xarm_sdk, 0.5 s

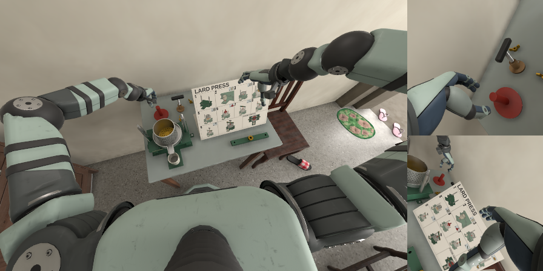R 450 -235 349, 0 0 -100, 91 41 0, 81, tips 13 -25 94, 17 104 95, 4 104 96, -10 104 93. L 642 197 145, 0 1 -100, -98 20 0, 44, tips 12 -11 105, 20 -68 106, 6 -67 105, -8 -34 55. Base. Head -8 64. Camera 116 -9 738, 43 -6 -90, -14 -99 0
right.set_servo_cartesian([449.6, -234.9, 348.6, 179.8, -0.1, 114.1])
right.set_gripper_position(850)
right.move_thumb(13.1, -25.2, 94.2)
right.move_index(17.3, 104.0, 94.7)
right.move_middle(3.5, 103.7, 96.0)
right.move_ring(-10.4, 104.5, 92.7)
left.set_servo_cartesian([641.9, 197.3, 144.8, -180.0, 0.5, -101.5])
left.set_gripper_position(461)
left.move_thumb(12.2, -11.2, 104.8)
left.move_index(20.0, -67.6, 105.8)
left.move_middle(5.8, -67.4, 105.4)
left.move_ring(-8.3, -34.1, 55.2)
base.move(0.0, 0.0, 0.0)
head.move(-8.0, 64.1)

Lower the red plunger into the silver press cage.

right.set_servo_cartesian([449.7, -235.2, 348.5, 179.8, -0.1, 114.1])
right.move_thumb(13.1, -25.1, 94.2)
right.move_ring(-10.3, 104.5, 92.7)
left.set_servo_cartesian([651.6, 190.9, 116.7, -179.8, 0.5, -92.3])
left.set_gripper_position(465)
left.move_thumb(12.3, -10.9, 104.8)
left.move_index(20.0, -67.8, 105.8)
left.move_middle(5.8, -67.5, 105.4)
left.move_ring(-8.3, -34.1, 54.7)
base.move(0.0, -0.1, 0.0)
head.move(-8.0, 64.0)
